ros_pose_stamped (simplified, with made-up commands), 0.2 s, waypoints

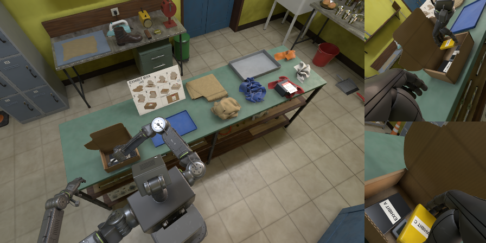R 504 87 941, -1 -1 -100, 100 0 -1, 64, tips 12 1 105, 18 78 106, 3 78 105, -11 78 102, -23 76 92. L 399 350 1023, 7 -5 -100, -80 60 -9, 61, tips 12 -3 104, 18 -77 105, 3 -76 105, -10 -77 102, -23 -79 90. Base. Camera -162 18 2177, 44 -29 -85, -57 -82 -1
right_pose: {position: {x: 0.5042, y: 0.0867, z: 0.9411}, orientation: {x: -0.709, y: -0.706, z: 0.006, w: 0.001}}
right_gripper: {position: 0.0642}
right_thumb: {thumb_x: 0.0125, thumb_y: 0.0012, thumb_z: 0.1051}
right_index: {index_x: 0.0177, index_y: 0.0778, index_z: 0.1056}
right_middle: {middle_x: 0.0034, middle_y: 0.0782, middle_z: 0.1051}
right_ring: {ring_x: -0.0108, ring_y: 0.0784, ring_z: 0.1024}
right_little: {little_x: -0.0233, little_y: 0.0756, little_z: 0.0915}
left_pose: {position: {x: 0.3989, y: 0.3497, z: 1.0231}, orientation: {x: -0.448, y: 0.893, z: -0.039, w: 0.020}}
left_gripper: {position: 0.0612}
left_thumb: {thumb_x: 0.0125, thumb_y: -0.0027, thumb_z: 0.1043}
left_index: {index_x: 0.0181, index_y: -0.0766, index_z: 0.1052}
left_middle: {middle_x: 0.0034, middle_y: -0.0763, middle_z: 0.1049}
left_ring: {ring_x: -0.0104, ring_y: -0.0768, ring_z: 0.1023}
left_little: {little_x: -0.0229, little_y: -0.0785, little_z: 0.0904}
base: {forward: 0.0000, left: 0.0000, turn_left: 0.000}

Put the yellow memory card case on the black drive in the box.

right_pose: {position: {x: 0.5472, y: 0.1384, z: 0.9311}, orientation: {x: -0.708, y: -0.706, z: 0.000, w: 0.001}}
right_gripper: {position: 0.0499}
right_thumb: {thumb_x: 0.0132, thumb_y: 0.0333, thumb_z: 0.1020}
right_index: {index_x: 0.0167, index_y: 0.0613, index_z: 0.1051}
right_middle: {middle_x: 0.0031, middle_y: 0.0686, middle_z: 0.1044}
right_ring: {ring_x: -0.0099, ring_y: 0.0726, ring_z: 0.1020}
right_little: {little_x: -0.0233, little_y: 0.0764, little_z: 0.0912}
left_pose: {position: {x: 0.3991, y: 0.3493, z: 1.0231}, orientation: {x: -0.446, y: 0.894, z: -0.038, w: 0.020}}
left_gripper: {position: 0.0614}
left_thumb: {thumb_x: 0.0125, thumb_y: -0.0024, thumb_z: 0.1043}
left_index: {index_x: 0.0181, index_y: -0.0768, index_z: 0.1052}
left_middle: {middle_x: 0.0034, middle_y: -0.0765, middle_z: 0.1050}
left_ring: {ring_x: -0.0104, ring_y: -0.0769, ring_z: 0.1023}
left_little: {little_x: -0.0229, little_y: -0.0785, little_z: 0.0906}
base: {forward: 0.0001, left: 0.0000, turn_left: 0.001}
